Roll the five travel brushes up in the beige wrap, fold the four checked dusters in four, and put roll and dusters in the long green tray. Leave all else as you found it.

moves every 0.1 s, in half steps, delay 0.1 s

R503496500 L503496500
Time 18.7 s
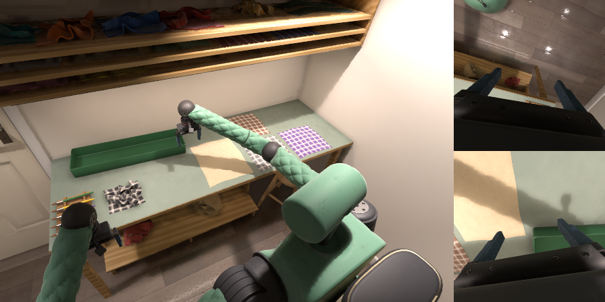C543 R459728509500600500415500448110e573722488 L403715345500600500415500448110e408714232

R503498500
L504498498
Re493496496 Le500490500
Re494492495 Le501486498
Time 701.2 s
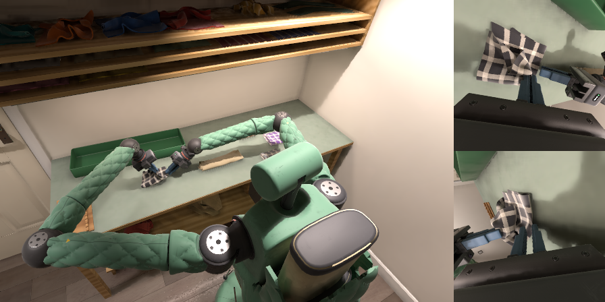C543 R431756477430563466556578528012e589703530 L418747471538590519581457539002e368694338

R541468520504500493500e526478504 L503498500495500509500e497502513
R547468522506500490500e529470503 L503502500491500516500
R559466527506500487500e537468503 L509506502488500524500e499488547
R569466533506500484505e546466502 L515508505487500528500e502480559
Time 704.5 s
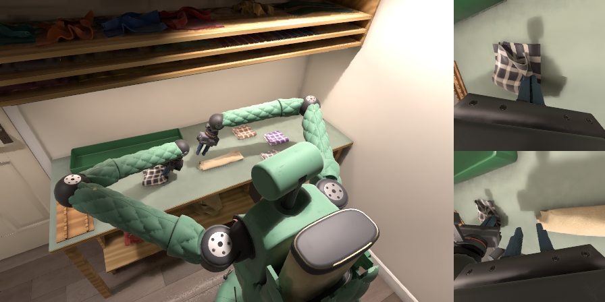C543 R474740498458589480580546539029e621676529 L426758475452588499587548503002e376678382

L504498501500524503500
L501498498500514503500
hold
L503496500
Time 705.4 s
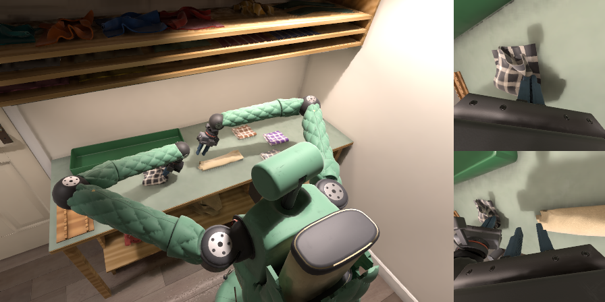C543 R474740498458589480580546539029e621676529 L427758475452588502587548497002e375678380

L503498503502468494500
L503496503501468496500
L503496500500470494500
L503498500501468493500
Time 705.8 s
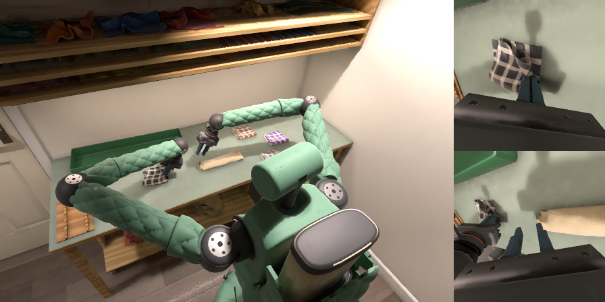C543 R474740498458589480580546539029e621676529 L427758476456590492588544518002e376679383

L503498500502470494515
L504498498501476496505
L503496500501484496509
L504496501501490496500
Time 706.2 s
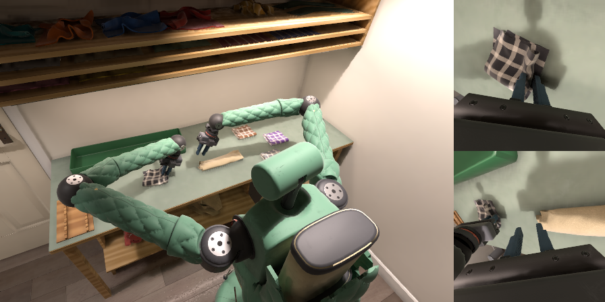C543 R474740498458589480580546539029e621676529 L427759476463592484584540536006e376681384

L504494498503494497511
L506490500504496495500
L504486501504498493500
L507478504503500490500
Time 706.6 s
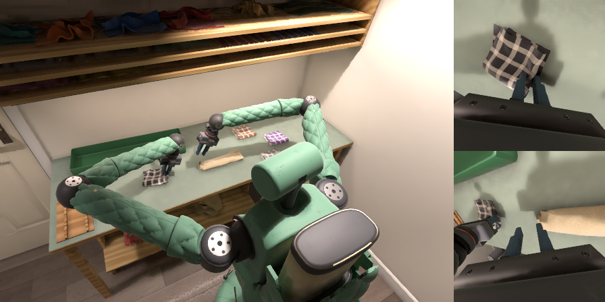C543 R474740498458589480580546539029e621676529 L428757476467593484584536541016e375682383

L509468505506500490506e500492494
L506462505509500487500
L502460504509500484504
L486458501511500478500
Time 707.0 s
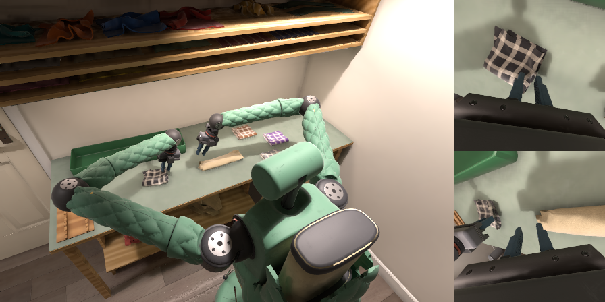C543 R474740498458589480580547539029e621675529 L429751477476597489587526542026e374680379

L473456501512500474504
L467460498512500474500
L471466497514500475500
L483478498509500484500
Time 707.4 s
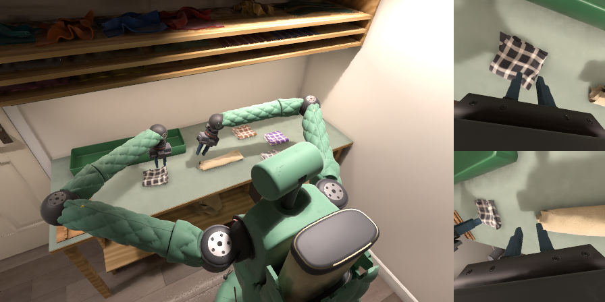C543 R474740498458589480580546539029e621676529 L423743477495600498590505544030e371682366

L496490499
hold
hold
L510512498500506503503
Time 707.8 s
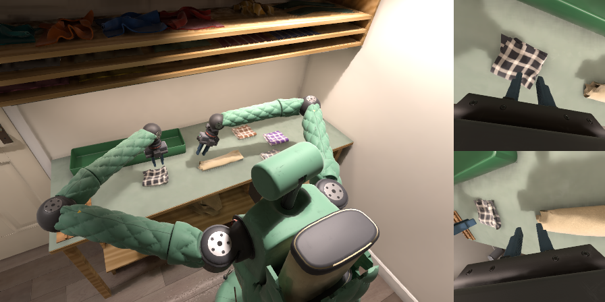C543 R474740498458589480580547539029e621676529 L421741477500600500590500544030e370683362

L515530497498512506504
L520540498496512507500e502510528
L523542498498512506500e504510530
L521540497498514506500e505508531
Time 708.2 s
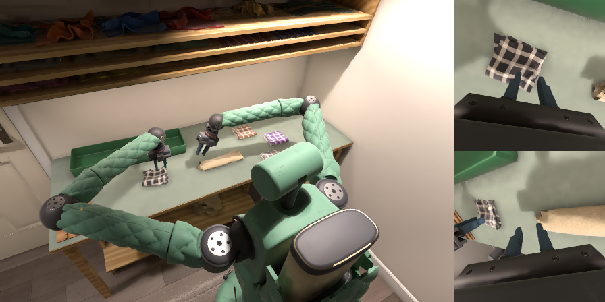C543 R474740498458589480580546539029e621676529 L424748477496600499593504537034e370685364

L517532496498512506500
L510514498499506504500
L506502500500502503503
hold
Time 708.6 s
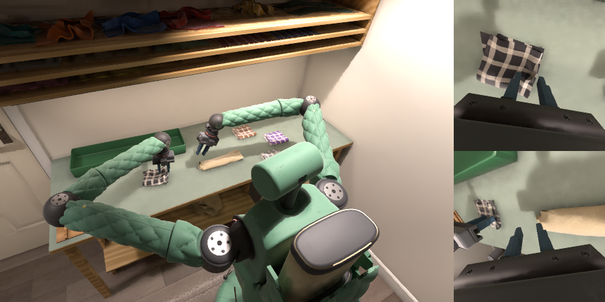C543 R474740498458589480580546539029e621676529 L427755477493600498595507530034e371686367

L503496500500500500500
hold
hold
L501506498
L503516500
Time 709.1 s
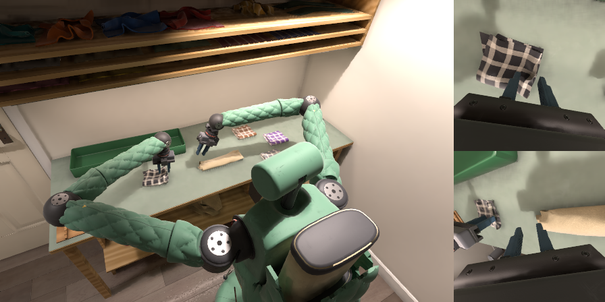C543 R474740498458589480580546539029e621676529 L427755477493600498595508530037e371686368

L503522500
L504524498
L504522498
L503516500
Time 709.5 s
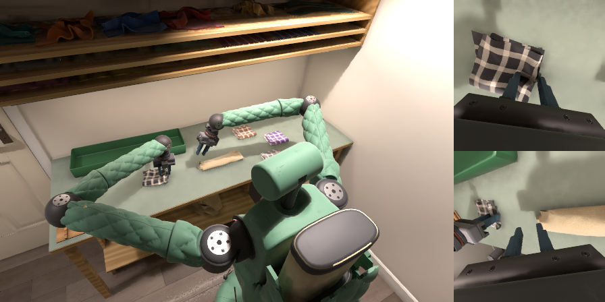C543 R474740498458589480580546539029e621676529 L427760477493600498595508530037e371688368

L503508500
hold
hold
L501498498500500500493
L500498497500500500489
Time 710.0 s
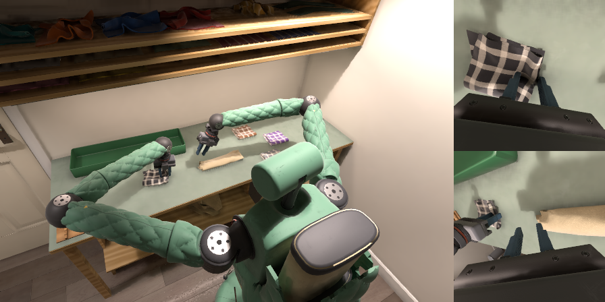C543 R474740498458589480580546539029e621676529 L427762477493600498595508530037e371689368

L498498499
L498498499500500500496
L497498497
L497500497499500502496
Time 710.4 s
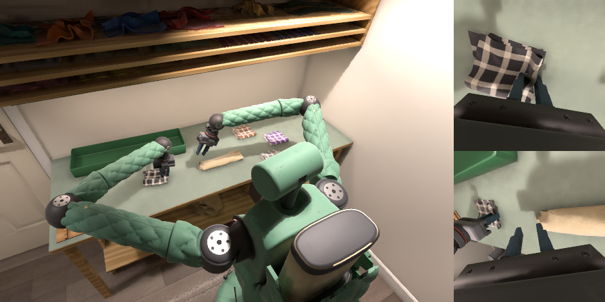C543 R474740498458589480580546539029e621676529 L426762477493600498595508530022e371689368

L497500497
L498498499500500500496
L497498497
L497500497500500503495
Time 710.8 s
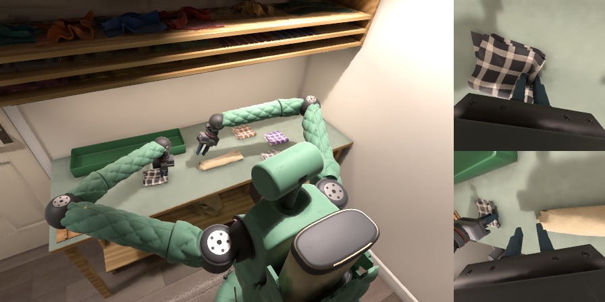C543 R474740498458589480580546539029e621676529 L426762476493600497595508530015e371689368

L497500497
L498500499500500500497
L497500497
L497500497
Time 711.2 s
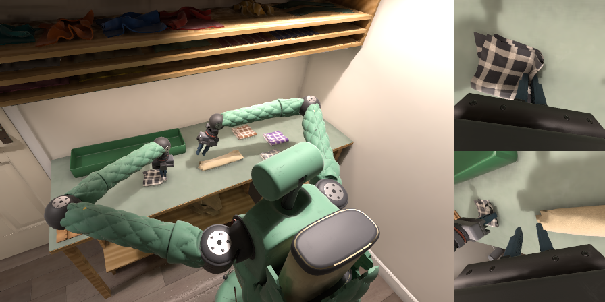C543 R474740498458589480580546539029e621676529 L425762476492600498595509530007e370689367

L498500499499500502500
L498500499
hold
L500500497
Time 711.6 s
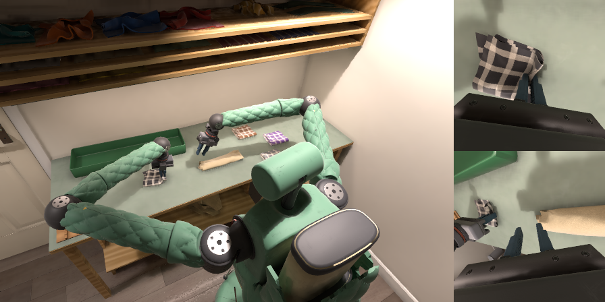C543 R474740498458589480580546539029e621676529 L424762476491600497595509530007e370689367

hold
hold
L498488499
L494476498
L493468496e502486501
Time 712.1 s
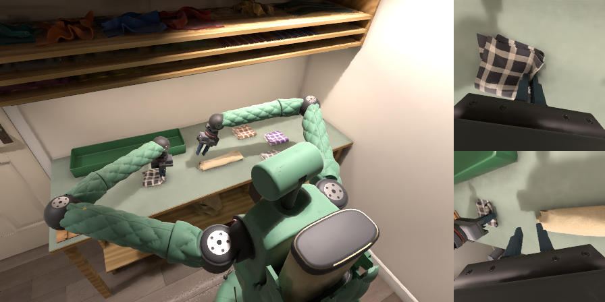C543 R474740498458589480580546539029e621676529 L423761476491600497595509530006e370689366

L493462496500498503500
L490458497
L488458495
L485454495501498498500
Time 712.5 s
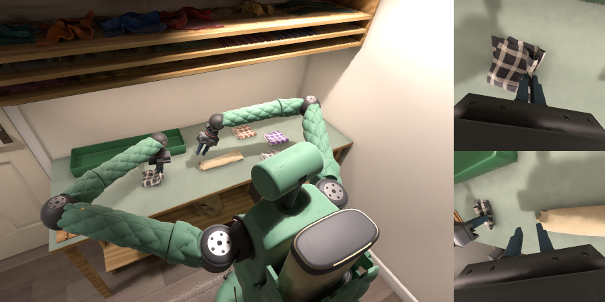C543 R474740498458589480580547539029e621676529 L421753475490599497595510531006e370686364

L481450494500498497500
L478446495500500497500
L480444496501500498500e501486493
L481442497501498498500e503482497
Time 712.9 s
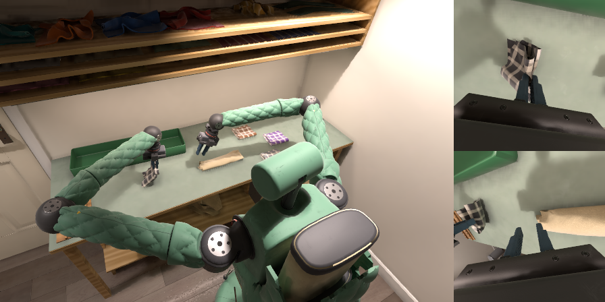C543 R474740498458589480580546539029e621676529 L417744474492600497595508531006e370683360

L483444501500498497500e503484503
L488442508500498497500
L493444515501500496500
L492440525502500494500
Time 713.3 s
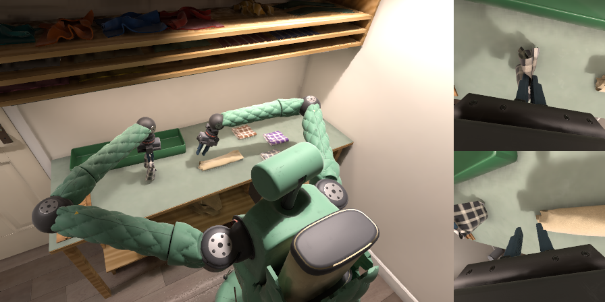C543 R474740498458589480580546539029e621676529 L412730476495600498594506533006e370679358

L491438529503498497500
L491444535503498497500e508480536
L490456536501498496500
L493474523
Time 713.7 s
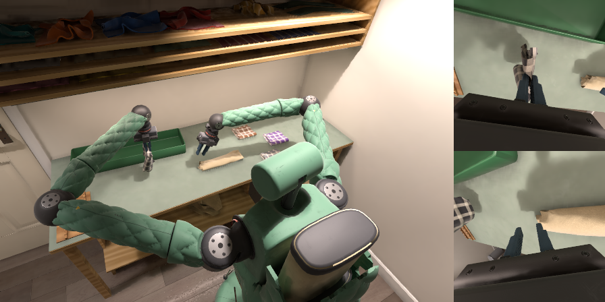C543 R474740498458589480580546539029e621676529 L410718483498600499594502533006e372675362

L499490507501500498500
hold
hold
hold
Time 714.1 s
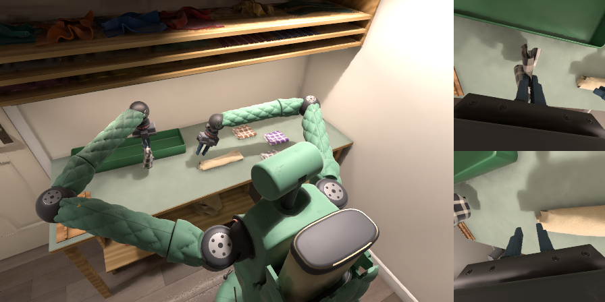C543 R474740498458589480580546539029e621676529 L409717485500600500594500534006e372674364

L503496500
hold
hold
hold
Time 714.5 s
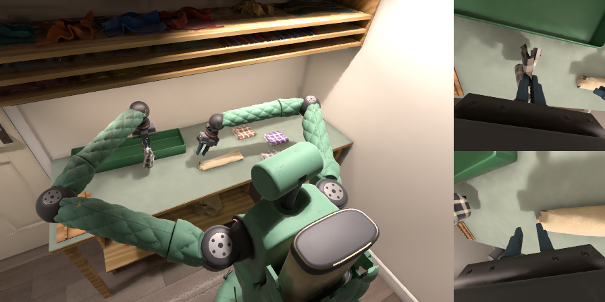C543 R474740498458589480580546539029e621676529 L409717485500600500594500534006e372674364

hold
hold
hold
hold
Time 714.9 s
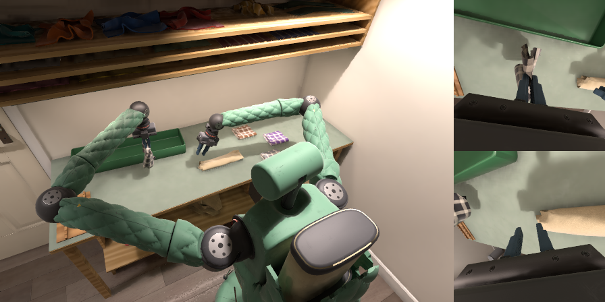C543 R474740498458589480580546539029e621676529 L409717485500600500594500534006e372674364

hold
hold
hold
hold
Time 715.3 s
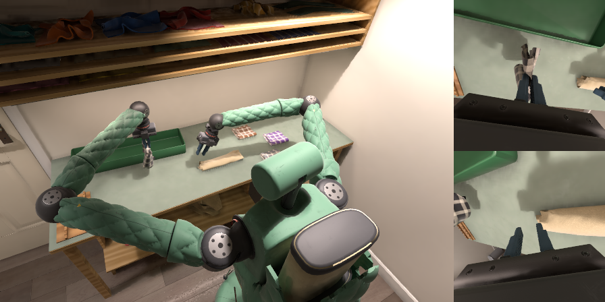C543 R474740498458589480580546539029e621676529 L409717485500600500594500534006e372674364

hold
hold
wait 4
L496490517
L490486536500498500500
